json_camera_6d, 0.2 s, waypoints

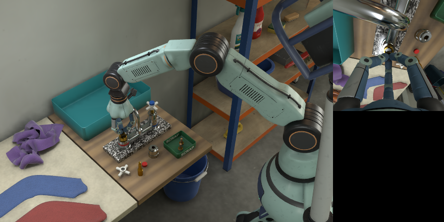R -167 67 1569, 0 73 68, 50 59 -64, 3, tips 0 -8 146, 8 5 146, -10 6 146. Base. Camera 1226, 0 -74 -68
{"arm": {"position": [-0.167, 0.067, 1.569], "rotation": [0.868, -0.339, 0.363, 0.497, 0.590, -0.636], "gripper": 0.003, "thumb": [0.000, -0.008, 0.146], "index": [0.008, 0.005, 0.146], "middle": [-0.010, 0.006, 0.146]}, "base": [0.000, 0.000, 0.000]}

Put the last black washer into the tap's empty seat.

{"arm": {"position": [-0.167, 0.073, 1.577], "rotation": [0.868, -0.339, 0.363, 0.497, 0.591, -0.636], "gripper": 0.000, "thumb": [0.000, 0.000, 0.141], "index": [-0.003, 0.000, 0.140], "middle": [0.000, 0.000, 0.140]}, "base": [0.000, 0.000, 0.000]}
